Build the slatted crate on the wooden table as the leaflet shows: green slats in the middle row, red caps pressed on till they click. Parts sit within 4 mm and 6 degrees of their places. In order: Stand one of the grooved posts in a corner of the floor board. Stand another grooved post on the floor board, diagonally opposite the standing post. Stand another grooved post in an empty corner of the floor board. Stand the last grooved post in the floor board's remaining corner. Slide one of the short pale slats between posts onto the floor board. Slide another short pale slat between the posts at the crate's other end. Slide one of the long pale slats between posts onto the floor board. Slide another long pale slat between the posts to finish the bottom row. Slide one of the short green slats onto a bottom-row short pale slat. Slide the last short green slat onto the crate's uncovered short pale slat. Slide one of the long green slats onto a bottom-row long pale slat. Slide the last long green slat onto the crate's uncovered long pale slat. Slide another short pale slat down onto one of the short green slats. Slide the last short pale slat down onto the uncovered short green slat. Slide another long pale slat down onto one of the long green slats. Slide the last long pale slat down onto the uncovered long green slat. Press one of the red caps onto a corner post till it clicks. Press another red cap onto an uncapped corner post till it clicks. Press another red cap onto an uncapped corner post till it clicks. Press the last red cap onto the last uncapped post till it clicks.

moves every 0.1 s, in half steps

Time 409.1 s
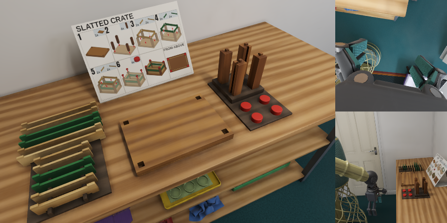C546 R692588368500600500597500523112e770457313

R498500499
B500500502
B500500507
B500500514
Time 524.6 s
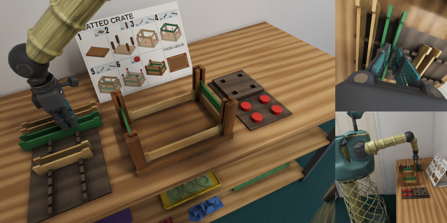C546 R404627363500600501539501408016e505504370

R501536498
R500520500
R500510500
hold
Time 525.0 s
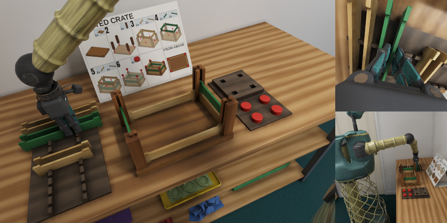C546 R404633363500600501539501408016e504508370

hold
R500498500500500500484
hold
hold
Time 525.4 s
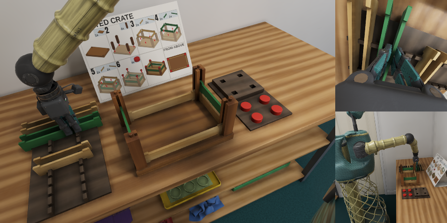C546 R404633363500600501539501408007e504508370

hold
hold
hold
R500488500
R500470500
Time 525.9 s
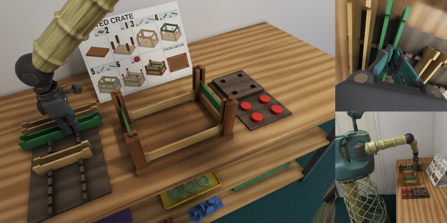C546 R404632363500600501539501408006e504508370

R501444498
R501422498
R500402500
R502396501e520430502
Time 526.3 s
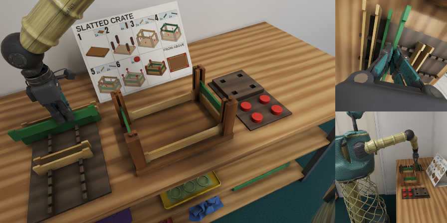C546 R404616363500600502539502408006e508497372

R506394502
R510396503
R530410506
R551430514
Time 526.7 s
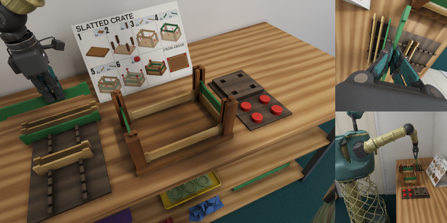C546 R407594364500600502539502408006e515481373

R577462520
R595488525e575458536
R602502528e579464537
R605504528e581470538
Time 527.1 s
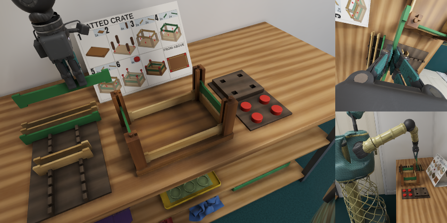C546 R427589370499600502539502408006e531471381

R604502527e581474535
R604502527e583476532
R604504527e584478527
R604504529e586478524
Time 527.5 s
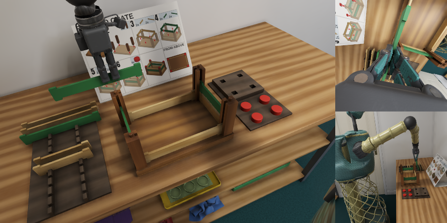C546 R449590376500600501539501408006e549465388

R602502528
R604502527
R602502526
R596502526
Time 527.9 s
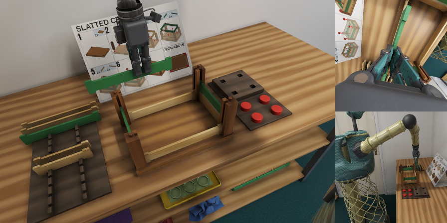C546 R472590382499600501539501408006e570462392

R584502523
R569502517
R548502512
R527500507
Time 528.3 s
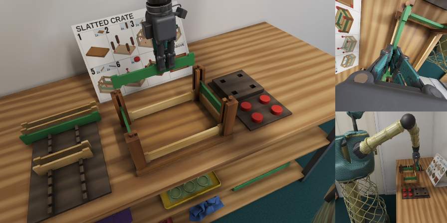C546 R488591386500600501539501408006e584461395

R510500503
R502500501
hold
hold
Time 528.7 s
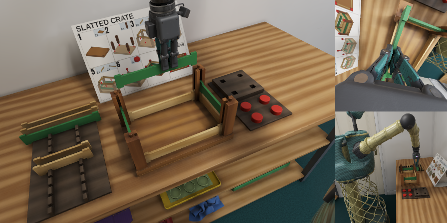C546 R489591387500600501539501408006e585461395

hold
R501508498
R500516500
R500522500
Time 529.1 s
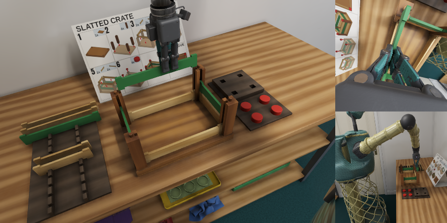C546 R490593387500600501539501408006e585462395

R500522500
R498520499
R498514499
R498508499
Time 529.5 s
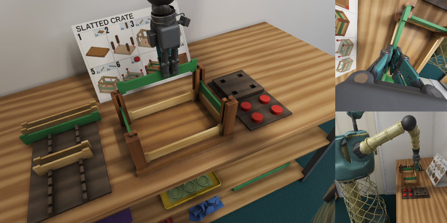C546 R489597387500600501539501408006e583464396

hold
hold
R501498498
R501500498
R500512500
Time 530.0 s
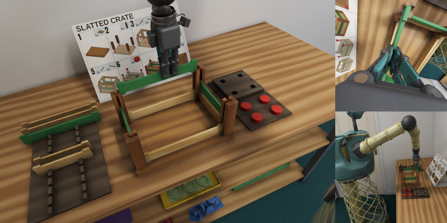C546 R490597386500600501539501408006e583464396

R500526500
R500548500
R498566499
R498568499e467532509
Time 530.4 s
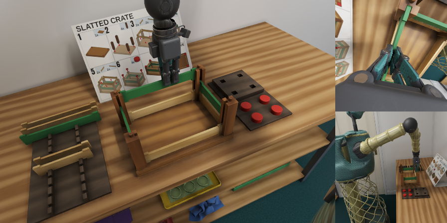C546 R489608386501600501539500408006e578469398

R500558500e471528506
R501538498
R501524498
R500510500
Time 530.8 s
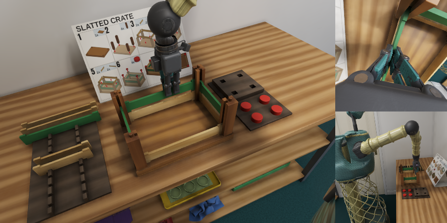C546 R490617386500600501539501408006e574474399

R500504500500500500510
hold
hold
hold
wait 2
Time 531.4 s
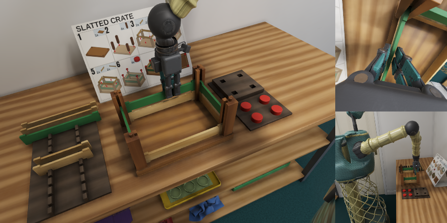C546 R490618386500600501539501408016e574475399

R498486499
R500470500
R501446498
R501426498
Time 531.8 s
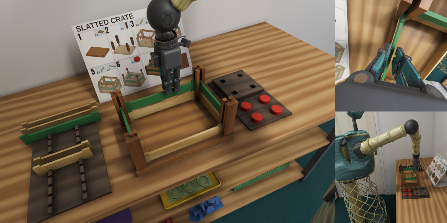C546 R490611387500600501539501408016e577471398

R498408499
R492404497
R464422492
R430448488
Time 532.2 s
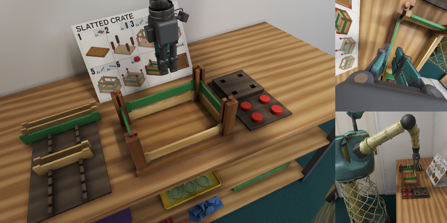C546 R487592386500600501539501408016e582461395

R406476485
R398494482
R399502480
R399500480
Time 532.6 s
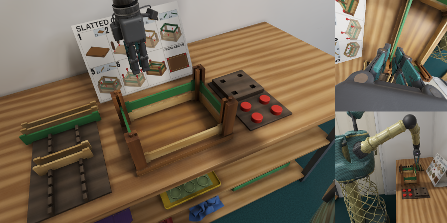C546 R465589382501600501539500408016e564463392

R396500481
R396502481e411520476
R398502482e414522473
R399502480e418528474
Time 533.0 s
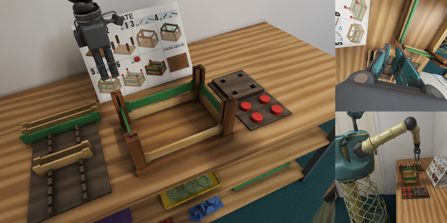C546 R442589378501600501539500408016e544468387

R401502481e420528471
R399504483
R401514484
R408530484
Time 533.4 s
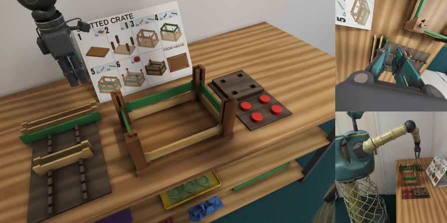C546 R420591374501600501539500408016e526476380

R426556487
R445582491
R460594494
R469594495
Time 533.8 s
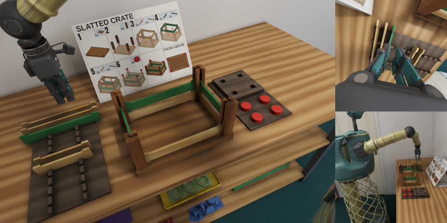C546 R407606371501600500539500408016e512492375

R473582496e464558482
R478566497
R487544498
R493528500
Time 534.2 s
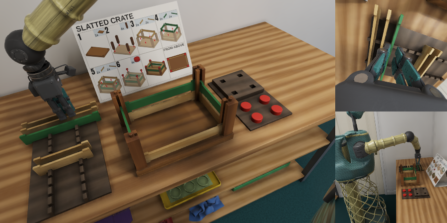C546 R401621370501600501539500408016e506503371

R497512500
R500504500
hold
hold
hold
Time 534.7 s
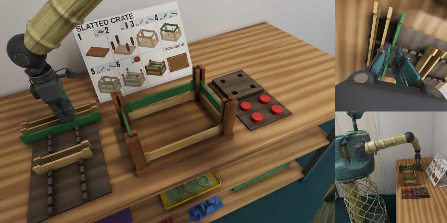C546 R401623370500600501539501408016e505505371

R500510500
R500520500
R500534497
R500542497
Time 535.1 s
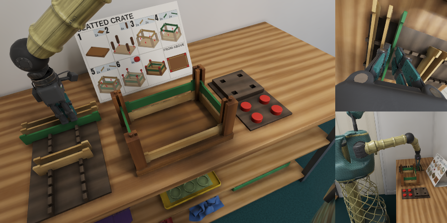C546 R401627370500600501539501408016e505508371

R501538498
R500522500
R500510500
hold
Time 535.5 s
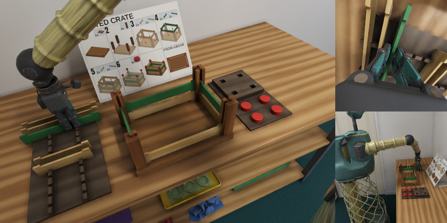C546 R401633370500600501539501408016e504512370

hold
R500498500500500500484
hold
hold
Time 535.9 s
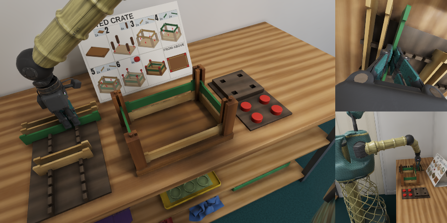C546 R401633370500600501539501408007e504512370

hold
hold
hold
R501486498
R501468498
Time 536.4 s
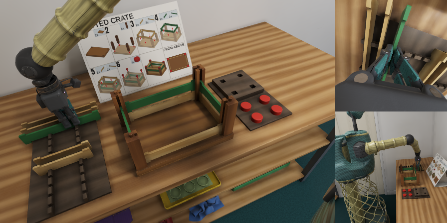C546 R401631370500600501539501408006e504511370

R500440500
R500414500e514440505
R501398498e518426503
R503392500
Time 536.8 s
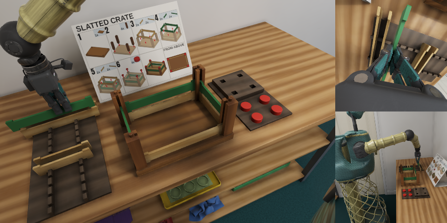C546 R401612370500600501539501408006e507499371

R508388499
R520392497
R546414491
R572442482
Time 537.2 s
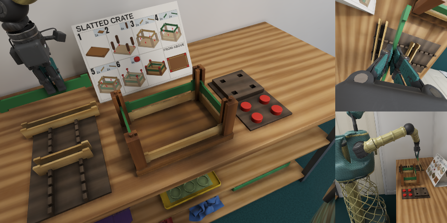C546 R409591369500600502539502408006e515482374

R592470477e566434525
R603492475e569442524
R607502473e569452524
R607504473e570456522
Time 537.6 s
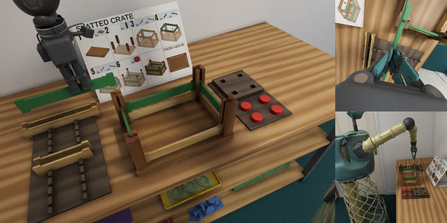C546 R431589363499600502539502408006e530469379

R609502474e568458519
R610502472e567460516
R610502472e567460513
R609504474
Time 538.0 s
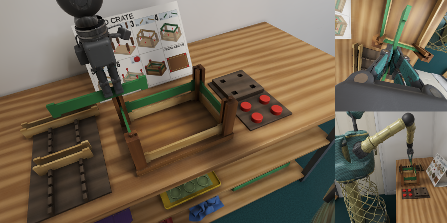C546 R455589357499600501539501408006e545459383

R609502474
R609504474
R609502474
R607502473
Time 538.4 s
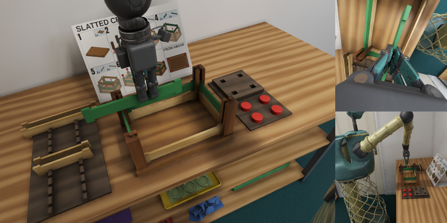C546 R479590352500600501539501408006e560452384

R608502471
R604504473
R592502477
R577502481
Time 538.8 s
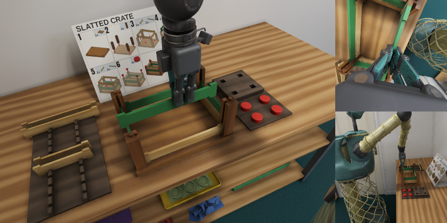C546 R501590346500600501539501408006e574446384

R551502487e527486497
R530500492
R512500496
hold
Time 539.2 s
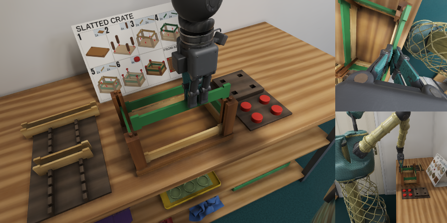C546 R507590345500600501539501408006e578444384

hold
hold
hold
R500508500
R500518500
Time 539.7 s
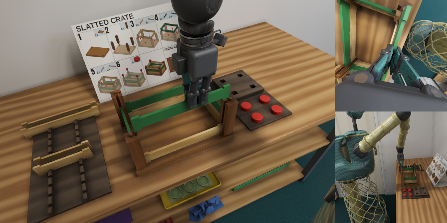C546 R507592345500600501539500408006e578445384

R500522500
R498520499
R498518499
R501516498
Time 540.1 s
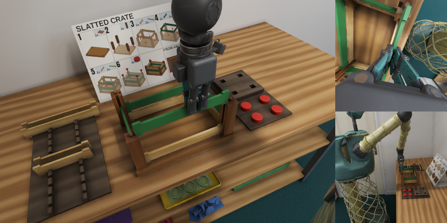C546 R507596345500600501539500408006e574447385

R501510498
R500502500
hold
hold
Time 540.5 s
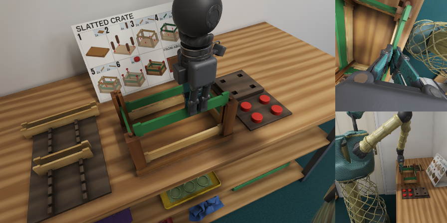C546 R507597345500600501539501408006e573448386

R500512500
R500528500
R498550499
R498566499
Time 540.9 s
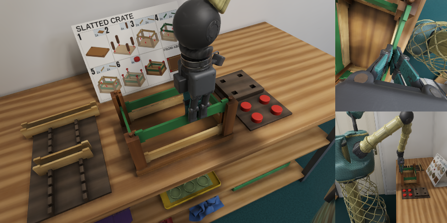C546 R507606345501600501539500408006e569452387

R500566500
R500556500
R501538498
R501524498
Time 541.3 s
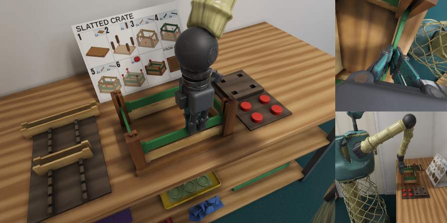C546 R507617345500600501539500408006e562461390

hold
R500502500500500500510
hold
hold
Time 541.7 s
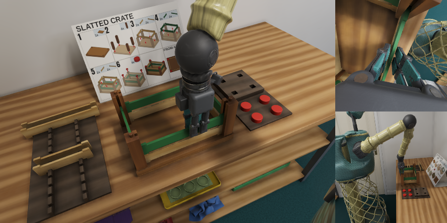C546 R507618345500600501538500408016e561463391

R498500499
hold
hold
hold
R500488500
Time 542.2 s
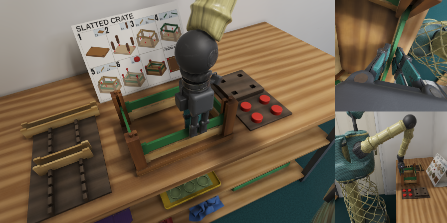C546 R507618345500600501538500408016e561463391

R500470500
R501446498
R501424498
R500408497
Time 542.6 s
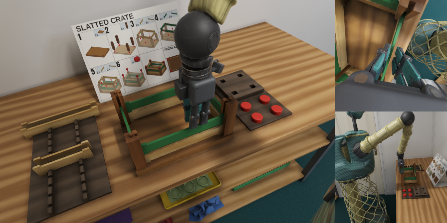C546 R507606345500600501538501408016e567453388

R494404498
R462424495
R425450491
R402478490
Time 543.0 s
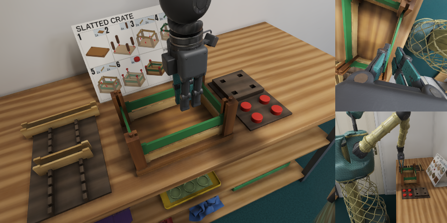C546 R499589344500600501538501408016e571444382

R394496487
R394502487
R396500488
R396502488
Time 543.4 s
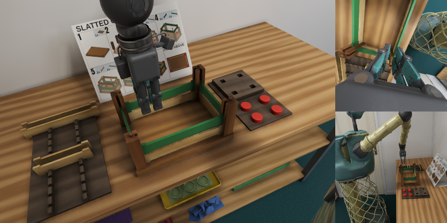C546 R476589341501600501538500408016e554448380

R394502487
R396502488
R396502488
R396502488
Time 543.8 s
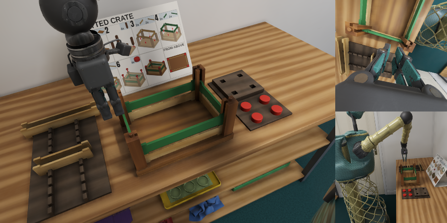C546 R452589338501600501538500408016e537455376

R398506489
R402526490
R411546491e425552474
R424568493e430556475
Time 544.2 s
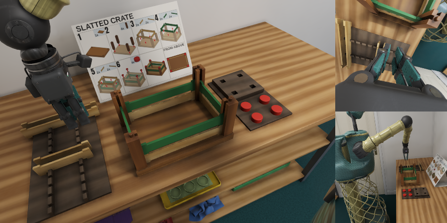C546 R431595336501600500538500408016e521466371

R436580494
R443586494
R446586496
R455576495
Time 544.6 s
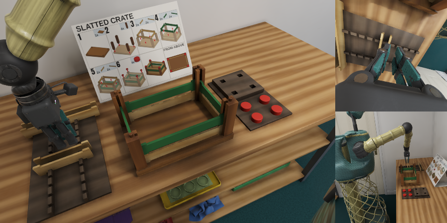C546 R417613334501600500538500408016e507482367

R462560495
R475540497
R487526498
R494512501
